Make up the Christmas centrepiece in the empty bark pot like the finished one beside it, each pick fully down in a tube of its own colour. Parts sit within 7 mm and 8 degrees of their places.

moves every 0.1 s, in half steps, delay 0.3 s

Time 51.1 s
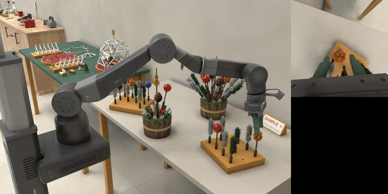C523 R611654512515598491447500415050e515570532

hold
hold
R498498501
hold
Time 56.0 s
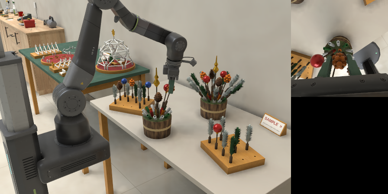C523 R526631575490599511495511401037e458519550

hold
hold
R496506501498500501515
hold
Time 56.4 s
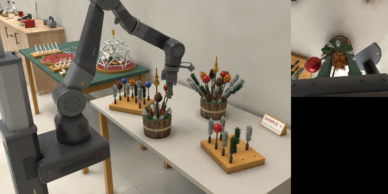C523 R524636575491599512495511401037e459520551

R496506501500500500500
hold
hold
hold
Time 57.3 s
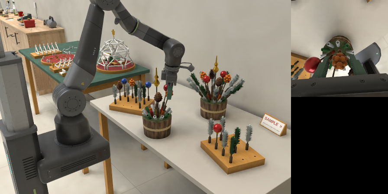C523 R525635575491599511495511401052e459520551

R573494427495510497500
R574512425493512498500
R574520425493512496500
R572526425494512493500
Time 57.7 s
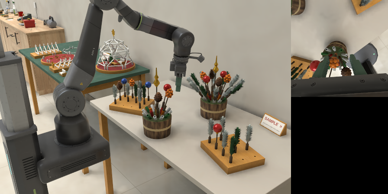C523 R536623566493599510491509401052e461520546

R570532426494512493500
R568538426493512496500
R565546429493510496500
R559554437494510495500
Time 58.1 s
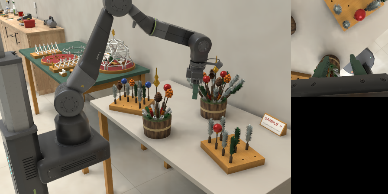C523 R553628549496600506482505402052e474526543

R549556446496508495500
R532550466497506497500
R514540483
R503522495
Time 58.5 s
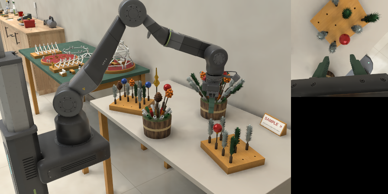C523 R568638533499600502474501404052e488535539

hold
R496498501
hold
hold
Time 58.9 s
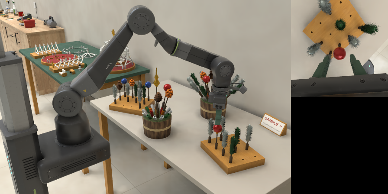C523 R573647528500600500471500404052e494541537

hold
hold
R497498503
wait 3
R498522499498502501500
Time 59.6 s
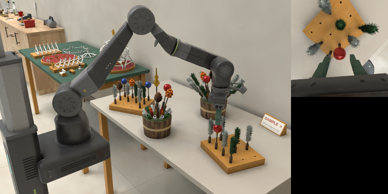C523 R573647528500600500471500404052e494541537

R497544497
R498546499
R498534501499500498486
R498520501
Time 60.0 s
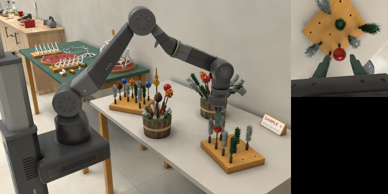C523 R573653528499600500470499404052e496543537

R496510501
hold
hold
hold
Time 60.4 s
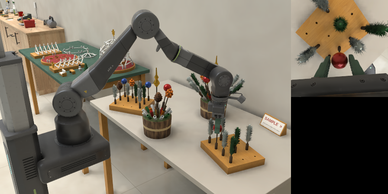C523 R573658528500600499470499404039e498545538

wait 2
R498472499
R492442500
R470420498501496498500
R445416497503492495500
R425420499503490495500
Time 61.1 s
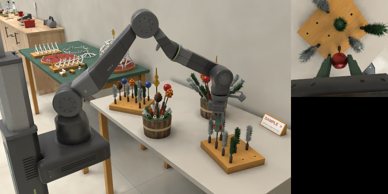C523 R573654528500600499470499404039e497544538

R415430502501490496500
R412438506500488494500
R410440511502486493500
R407442516502486493500
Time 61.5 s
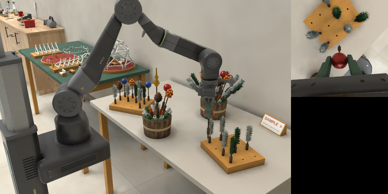C523 R558635528504600501477502403039e477527536

R406446519502486493500
R407448523504486493500
R408448528504486493500
R409450537503486495500
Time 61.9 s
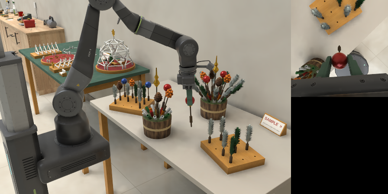C523 R538622531510599503488505401039e453515535

R410454542502484493500
R412460548502484493500
R414464556504484493500
R419472567504486493500
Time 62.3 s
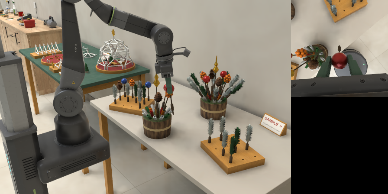C523 R520613537515599507498507400039e434511533

R426482575504486493500
R439502584503486495500
R454526586503486495500
R477556578503488495500
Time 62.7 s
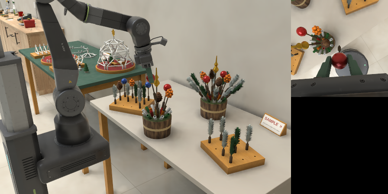C523 R499605553521597511512509401039e406510524

R495574562503490495500
R505570540503492497500
R508554521504494499500
R507528509
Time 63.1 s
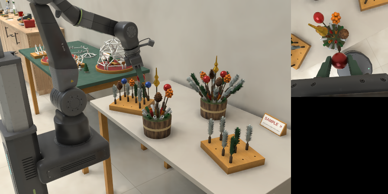C523 R493614567523596514520509403039e407510522

R502508501
R500500500
hold
hold
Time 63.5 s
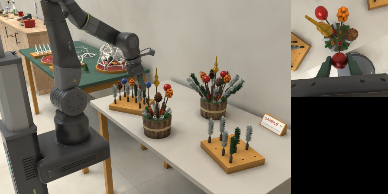C523 R494623571524596516524511403039e416509528

hold
R502500499
R504502499
hold
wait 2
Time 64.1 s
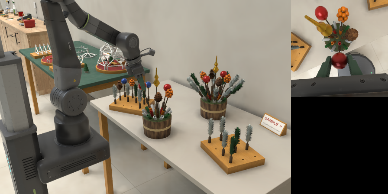C523 R494623571524596517524511404039e416509528

R503514503499500498500
R508530506
R510536505
R508532506
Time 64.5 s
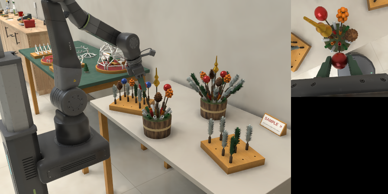C523 R495624571524596517524511403039e417509529

R508532506
R508534506
R506526505
hold
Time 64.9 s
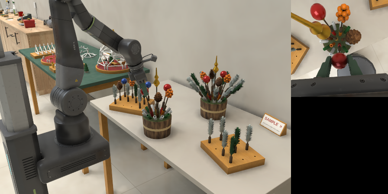C523 R496631573525596516524510403039e423510534

R500504500
hold
R500504500498500501514
hold
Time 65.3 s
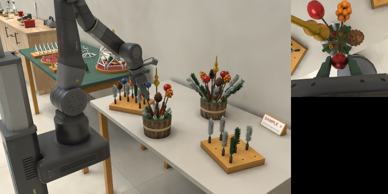C523 R497635573525595516524510403039e427510538

hold
hold
hold
hold
hold
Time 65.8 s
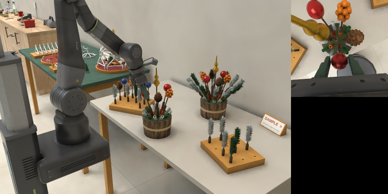C523 R497635573525596516524510403053e427510538

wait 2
R494474495
R486448496
R471438517
R465444543498498501497
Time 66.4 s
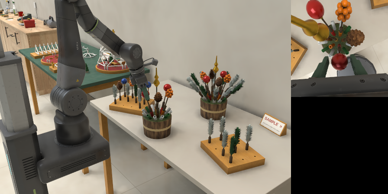C523 R497635573524596515524509403053e425510536

R462462569496494501500
R462482586499494502500
R463496594499494502500
R463502596499492502500
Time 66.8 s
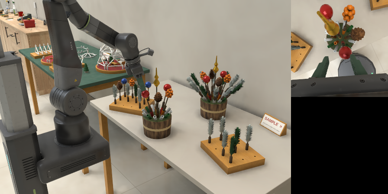C523 R492623577525596515524509403053e417509529

R464506593497492503500
R465508595497492503500
R465512595497492503500
R467514595499492502500
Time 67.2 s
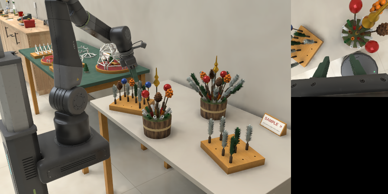C523 R483621600523596514530506405050e422510537

R469514594499492502500
R468516592497492503500
R466518593497492503500
R468520592499492502500
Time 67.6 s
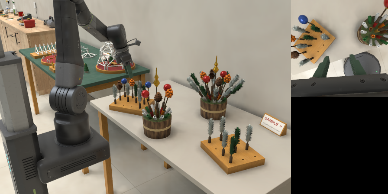C523 R475624621521597512535504406050e425512553

R470520590499492502500
R470522590497494503500
R468526590497494503500
R469530588499494502500
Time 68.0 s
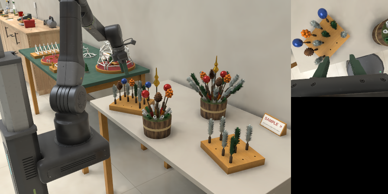C523 R468627640518598510540502408050e426516566

R473536581500494500500
R476540569500494500500
R484538546
R490532524501498502500
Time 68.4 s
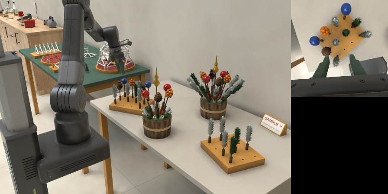C523 R461633660516598508544500410050e426524583

R496518507
hold
R501498496500500500500
hold
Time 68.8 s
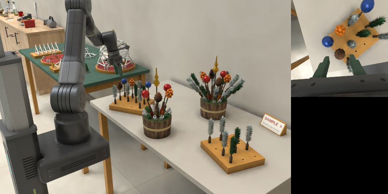C523 R458642672516598508547500412050e425531595

R499502496
R498518494
R500536492
R500552492
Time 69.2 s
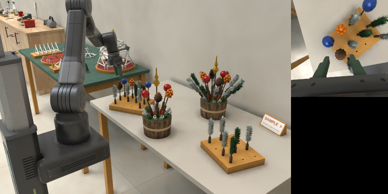C523 R458643672515598508547500412050e425532596

R498558494
R499550496
R499532498502500499484
R499518498
